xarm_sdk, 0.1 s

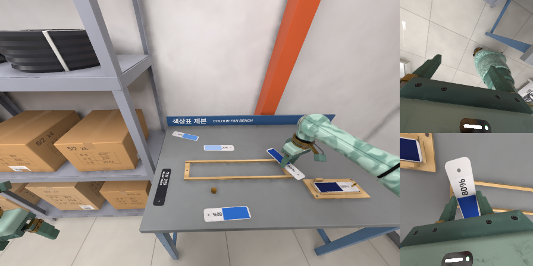R 432 -475 96, 0 1 -100, -18 98 1, 45. L 327 418 126, 0 0 -100, 0 -100 0, 110. Base. Head -11 39. Camera 140 -17 575, 76 -15 -63, -20 -98 0
right.set_servo_cartesian([431.5, -475.2, 95.8, 179.6, 0.1, -169.8])
right.set_gripper_position(347)
left.set_servo_cartesian([327.5, 417.6, 126.5, 180.0, 0.1, 0.1])
left.set_gripper_position(850)
base.move(0.0, 0.0, 0.0)
head.move(-11.5, 39.0)

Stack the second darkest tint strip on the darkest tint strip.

right.set_servo_cartesian([409.6, -514.6, 96.6, 180.1, -0.2, -154.8])
right.set_gripper_position(271)
left.set_servo_cartesian([327.6, 417.5, 126.9, 180.0, 0.0, 0.1])
base.move(0.1, 0.2, 0.0)
